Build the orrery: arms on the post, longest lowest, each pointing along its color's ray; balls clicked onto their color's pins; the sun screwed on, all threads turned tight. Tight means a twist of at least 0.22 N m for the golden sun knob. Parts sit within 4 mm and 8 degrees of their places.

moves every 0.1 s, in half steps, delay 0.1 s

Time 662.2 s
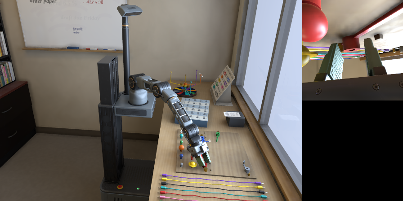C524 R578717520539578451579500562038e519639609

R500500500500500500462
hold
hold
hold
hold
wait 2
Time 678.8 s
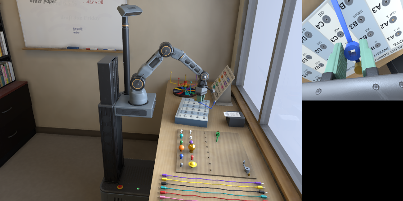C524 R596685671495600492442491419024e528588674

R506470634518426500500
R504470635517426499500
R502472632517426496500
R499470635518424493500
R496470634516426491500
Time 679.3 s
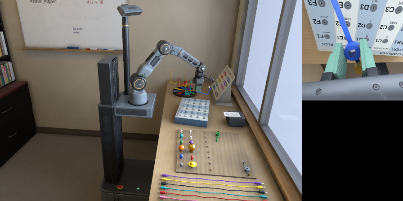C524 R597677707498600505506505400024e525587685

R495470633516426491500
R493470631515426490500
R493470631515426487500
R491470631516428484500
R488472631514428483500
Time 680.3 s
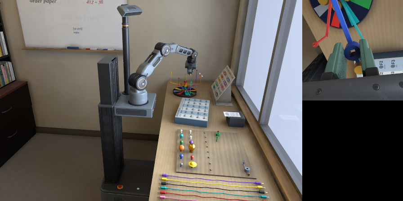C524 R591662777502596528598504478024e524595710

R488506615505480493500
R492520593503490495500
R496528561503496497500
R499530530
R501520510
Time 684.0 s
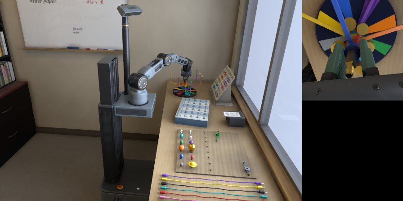C524 R587689803502595532600501493024e529620728

hold
hold
hold
R500490500
R500474500
R500450494502500499506
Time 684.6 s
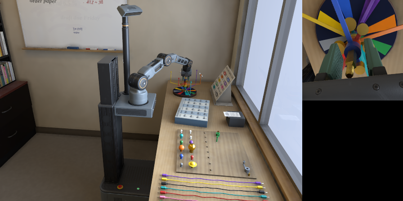C524 R587689803502595532600501493037e529620728

R498426486
R494416465500502500500
R492422438498504501500
R489442410498506501500
R484464388497508503500
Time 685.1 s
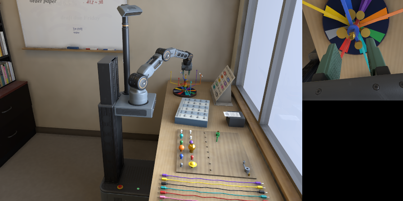C524 R586671796503595532600500491043e525606721

R482484371495514504500
R483500365495520504500
R483514365495524504500
R481522366494526505500
R483528368494528505500
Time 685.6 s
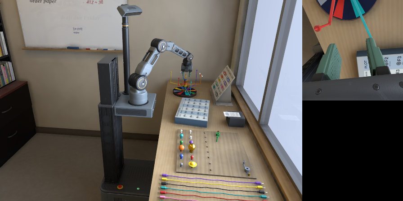C524 R582667763505595530597502476043e516586702

R486530365494530505500
R491530366494530505500
R496532365494530505500
R498532365494530502500
R503532364494530502500
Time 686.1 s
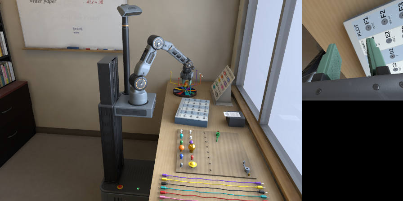C524 R579674728508597524587505452043e510578689

R510532363494530502500
R517532365494530502500
R523532366496532501500
R526530370496530501500
R531532369496530501500
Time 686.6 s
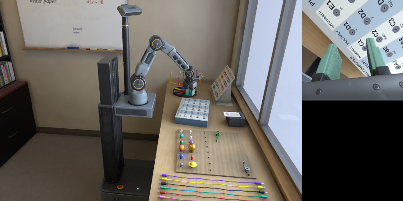C524 R582682692512598518571504429043e511578678

R538532368496530501500
R542532370496530501500
R548530371496530498500
R550530374496530498500
R553532374496532498500
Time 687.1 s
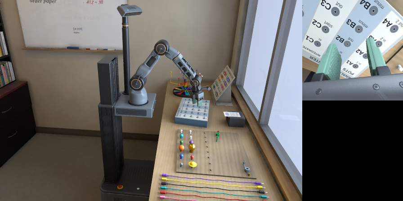C524 R591690658515598511549503413043e522584666

R553532374499530498500
R554534375499526498500
R554536375497522497500
R554540378497518497500
R551544384499514498500
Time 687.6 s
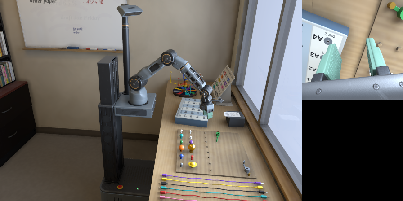C524 R605699625518598506526501403043e533599650

R542548399499508498500
R532548426499504498500
R519544458
R510530481
R505514493
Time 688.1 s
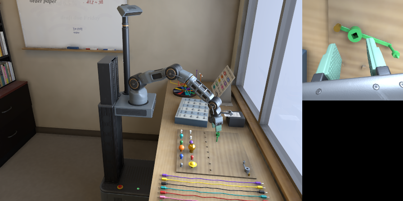C524 R615710603519598505519501402043e541620638

R502504499
hold
hold
R498516501
R498532501500502500500
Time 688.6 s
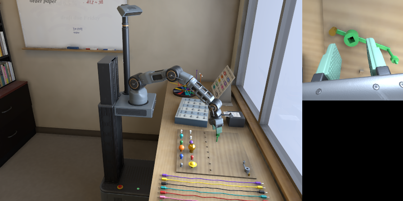C524 R615712602520598504519500402043e541621638

R500538503
R501532502
R500520500
hold
hold
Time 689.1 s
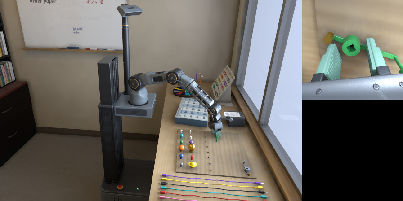C524 R615720602520598504519500402043e543626637

R500498500500500500460
R500498500500500500460
R500500500500500500460
R500500500500500500460
hold
hold
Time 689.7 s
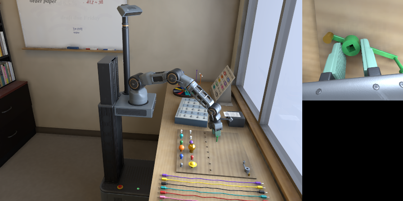C524 R615720602520598504519500402025e543626637

hold
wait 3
R498484501
R500470506
R504458526
R507456552498498501500
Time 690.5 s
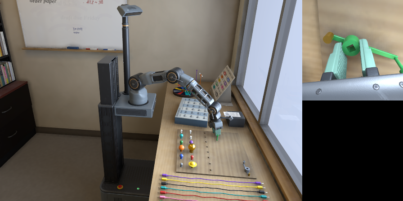C524 R615717603520598504518500402024e542624637

R513452583498494501500
R516454609500492500500
R517458622501488502500
R516464628500482503500
R516466630500478503500
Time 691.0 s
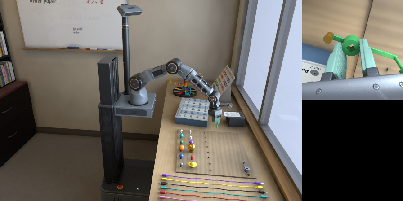C524 R618705626519598504524500403024e542610650

R517468632500474503500
R519470631500472503500
R517470632498472501500
R512470632500472500500
R509470631501470502500
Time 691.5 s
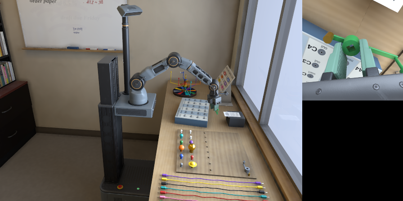C524 R623697661515599507546499411024e542604667

R503472631501470502500
R499472629501472502500
R492470630501472502500
R488468631500472500500
R483470632502472499500
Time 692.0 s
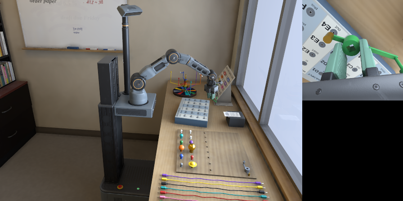C524 R623689696512599511568500427024e541602682

R476470630503472500500
R472470628503472500500
R467470628503472500500
R461470627502472499500
R457470623502472499500
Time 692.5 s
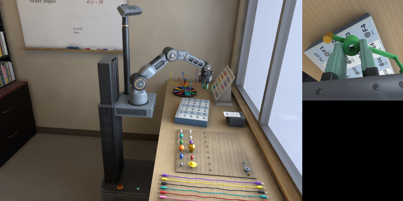C524 R616681731509599515585500447024e537601696

R453470621503472500500
R450472621503472500500
R450474621503474500500
R449474619502476499500
R449474622502478499500
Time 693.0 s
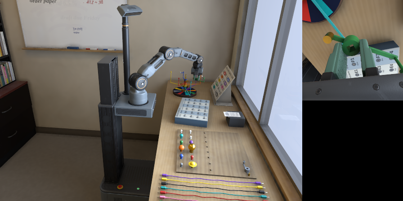C524 R603673764505598518595501470024e532603710

R450476618503484500500
R454482610503490500500
R459488597502494499500
R470496570
R484504543
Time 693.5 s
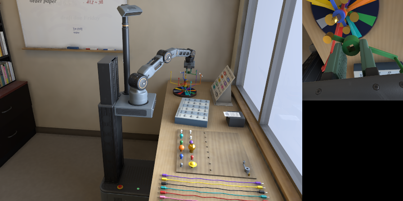C524 R590668794503598519599500483024e528614725

R494504518
hold
hold
hold
R495502504
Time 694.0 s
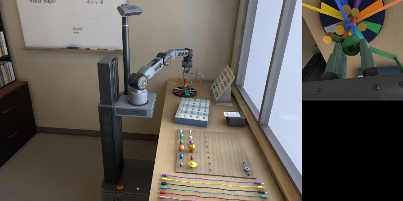C524 R588668799503598519599500483024e528619728

R490508506501500502500
R490514506
R496518501
R500524500498502501500
R500528500
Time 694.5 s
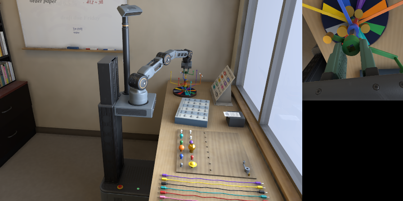C524 R586672801503598520599501483024e527618728

R500526500500500500500
R499520498
R500514500
R500514500
R500524500
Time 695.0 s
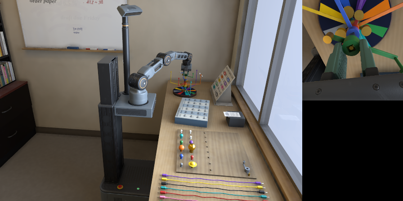C524 R586677801503598519598501483024e528619729

R500534500
R500534500
R500526500
R500514500
hold
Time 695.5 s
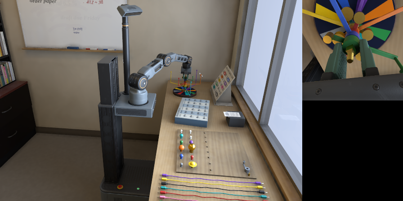C524 R586685801503598519598501483024e528621729

hold
R500500500500500500514
hold
hold
hold
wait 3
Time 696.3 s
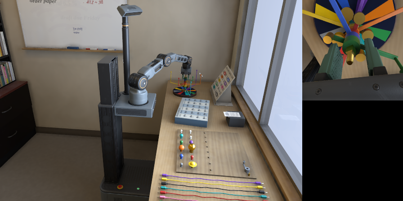C524 R586685801503598519598501483038e528622729

hold
R500490500
R500474500
R499454490
R499440474500504500500
R500438450498518504500
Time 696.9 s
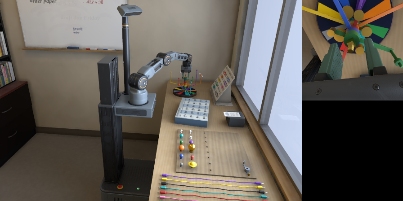C524 R586678799503598519598501482038e528619729

R501446423498542510500
R499460409498562513500
R499472409496574514500
R500482416493578514500
R501486418493580514500
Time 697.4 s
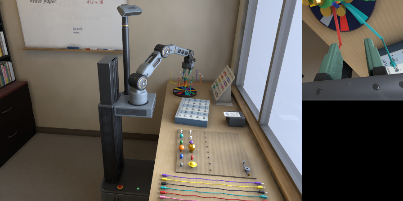C524 R586667779502599516578508438038e524600717

R500488416493580514500
R500490413493580511500
R500492416492580509500
R500494416494582508500
R501494415494582508500
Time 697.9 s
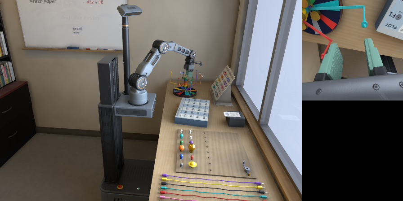C524 R587664756501600509514508401038e520590706

R501494418494580508500
R501494418494580505500
R500494416493580504500
R499494412493572504500
R499494409494562502500
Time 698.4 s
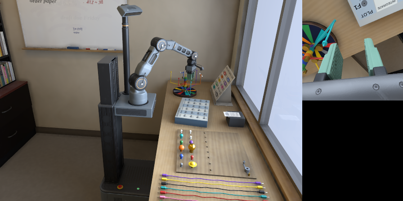C524 R587663734500600503443502418038e516583696

R500496419496544501500
R500498438498522501500
R502500462498508501500
R501500486
hold
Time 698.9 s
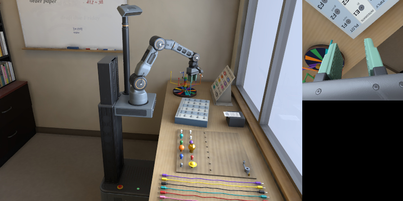C524 R587662717500600500422500437038e513580689

hold
R500500500
hold
B499500503
B496500508
B493500515
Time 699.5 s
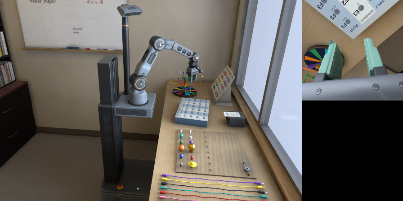C524 R587662718500600500423500436038e513580689

B490500521
B488500528
R498500501 B485500533
B483499539
B480499544
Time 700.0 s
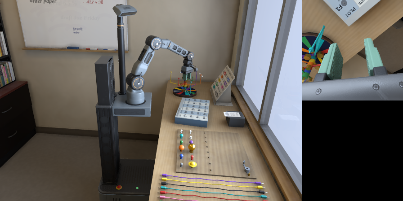C524 R576662730499600500429500429038e507580694

B478499549
B476499552
R500500500 B474499559
B471498564
B470498567
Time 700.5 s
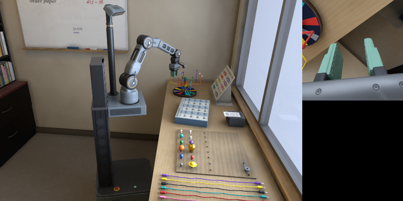C524 R550662752500600500445500416038e490580702

R500500500 B467498571
B467498573
B465497577
B464497582
B463497581
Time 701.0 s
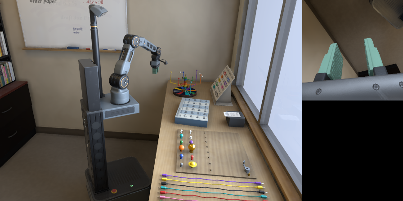C524 R508662773500600500470500405038e465580708

B462497583
B461497586
B461496587
B461496586
B461496586
